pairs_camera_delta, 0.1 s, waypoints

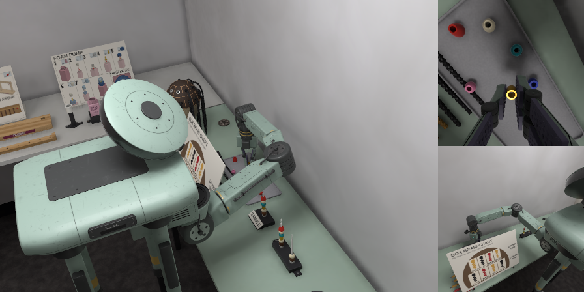R 130 68 2080, 9 82 57, 97 6 -24, 12. Base. Camera 2096, -9 -82 -57

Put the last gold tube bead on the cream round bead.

position x=+7 y=-4 z=-58 rotation rx=-0.3 ry=+0.3 rz=+0.4 grip=-12 | base forward=-1 left=+0 turn_left=+0.0
